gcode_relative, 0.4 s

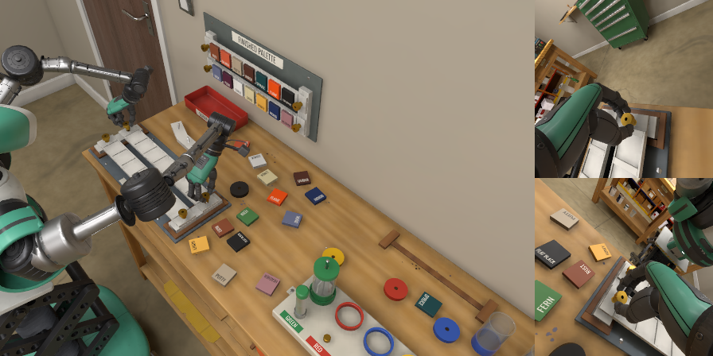R 537 -225 69, 0 0 -100, -99 -12 0, 17, tips 15 31 124, 24 63 125, 6 64 125, -10 42 56, -22 42 51. L 532 227 69, 0 0 -100, 61 -79 0, 17, tips 15 -30 124, 23 -63 125, 7 -62 124, -10 -43 56, -22 -42 51. Base. Camera 109 -972 1042, 46 51 -73, 74 -67 -1

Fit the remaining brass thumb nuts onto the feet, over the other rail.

T1 G91 G1 X0.5 Y0.1 Z-5.2 A0.0 B0.0 C0.0 S1.9
T2 G91 G1 X-0.9 Y0.0 Z-4.6 A0.0 B0.0 C0.0 S1.9
